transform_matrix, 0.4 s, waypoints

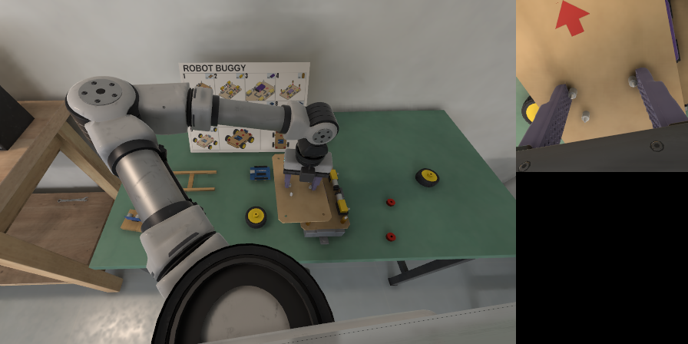R 558 -171 110, 0 0 -100, -24 -97 0, 64. Base. Head -7 54. Camera 242 -9 634, 58 -7 -81, -13 -99 0
matrix: 0.972 -0.236 0.002 0.558 -0.236 -0.972 0.002 -0.171 0.001 -0.003 -1.000 0.110; gripper: 0.064
base: 0.000 0.000 0.000
head: -0.128 0.948

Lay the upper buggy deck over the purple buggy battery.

matrix: 0.972 -0.236 0.002 0.554 -0.236 -0.972 0.003 -0.217 0.001 -0.003 -1.000 0.099; gripper: 0.054
